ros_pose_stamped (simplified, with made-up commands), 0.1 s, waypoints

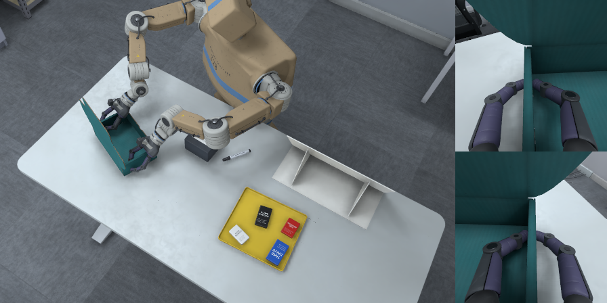R 629 -115 33, 81 3 -58, 4 -100 0, 3, tips 0 -10 144, 0 10 145. L 617 116 32, 81 4 -58, 4 -100 0, 5, tips 0 9 143, 0 -13 146. Base. Camera 850 1020 1602, -33 -41 -85, -83 55 5
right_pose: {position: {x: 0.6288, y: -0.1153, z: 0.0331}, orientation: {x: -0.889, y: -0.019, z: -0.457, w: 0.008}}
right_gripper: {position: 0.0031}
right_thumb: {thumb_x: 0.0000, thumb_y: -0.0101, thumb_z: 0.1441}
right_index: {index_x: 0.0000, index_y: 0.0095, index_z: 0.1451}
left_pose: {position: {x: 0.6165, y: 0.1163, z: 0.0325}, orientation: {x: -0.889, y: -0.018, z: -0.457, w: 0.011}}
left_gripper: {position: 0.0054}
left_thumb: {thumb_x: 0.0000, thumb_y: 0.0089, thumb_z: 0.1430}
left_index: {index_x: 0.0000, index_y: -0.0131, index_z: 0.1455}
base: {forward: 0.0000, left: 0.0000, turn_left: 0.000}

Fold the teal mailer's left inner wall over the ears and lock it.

right_pose: {position: {x: 0.6283, y: -0.1125, z: 0.0231}, orientation: {x: -0.887, y: -0.019, z: -0.462, w: 0.008}}
right_gripper: {position: 0.0006}
right_thumb: {thumb_x: 0.0000, thumb_y: -0.0111, thumb_z: 0.1442}
right_index: {index_x: 0.0000, index_y: 0.0105, index_z: 0.1451}
left_pose: {position: {x: 0.6138, y: 0.1157, z: 0.0225}, orientation: {x: -0.884, y: -0.017, z: -0.466, w: 0.010}}
left_gripper: {position: 0.0043}
left_thumb: {thumb_x: 0.0000, thumb_y: 0.0099, thumb_z: 0.1430}
left_index: {index_x: 0.0000, index_y: -0.0141, index_z: 0.1455}
base: {forward: 0.0001, left: 0.0000, turn_left: 0.000}
